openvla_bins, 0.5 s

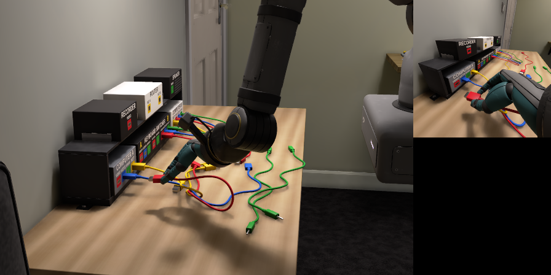R -69 67 1007, -71 65 27, 6 -33 94, 8, tips 14 24 104, 13 52 106, 6 38 53. Base. Camera 1165, -1 -96 -28

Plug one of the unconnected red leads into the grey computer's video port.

93 137 157 128 148 133 0 128 129 127 128 128 127 128 128 128 128 128 128
